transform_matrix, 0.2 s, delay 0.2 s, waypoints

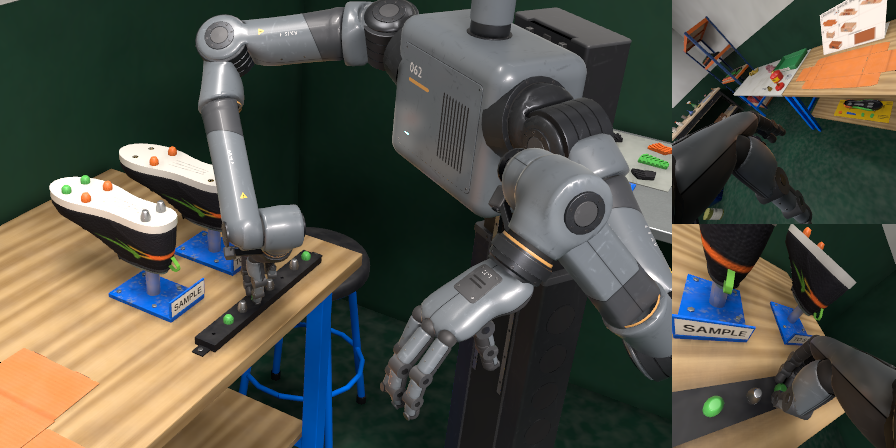R 333 -226 32, 1 0 -100, -16 -99 -1, 10, tips 17 32 123, 25 58 124, 6 58 124, -13 40 63. L 412 473 382, 0 0 -100, -100 0 0, 96, tips 17 13 122, 29 -106 123, 6 -107 125, -18 -107 121. Base. Camera 879 1078 978, -42 -77 -49, -89 45 5
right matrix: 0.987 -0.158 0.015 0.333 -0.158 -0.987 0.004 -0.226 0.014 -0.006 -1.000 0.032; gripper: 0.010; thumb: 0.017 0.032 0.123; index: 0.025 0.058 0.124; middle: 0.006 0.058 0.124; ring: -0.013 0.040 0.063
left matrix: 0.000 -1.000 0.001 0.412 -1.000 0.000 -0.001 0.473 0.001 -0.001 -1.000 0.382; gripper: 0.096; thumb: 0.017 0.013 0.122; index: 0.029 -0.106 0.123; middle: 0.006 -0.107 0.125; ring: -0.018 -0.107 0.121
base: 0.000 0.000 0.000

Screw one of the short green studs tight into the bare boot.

right matrix: 0.987 -0.158 0.010 0.333 -0.158 -0.987 0.003 -0.226 0.009 -0.004 -1.000 0.032; gripper: 0.000; thumb: 0.017 0.041 0.121; index: 0.025 0.055 0.122; middle: 0.006 0.053 0.122; ring: -0.013 0.040 0.060
left matrix: 0.000 -1.000 0.000 0.413 -1.000 0.000 0.000 0.473 0.000 0.000 -1.000 0.382
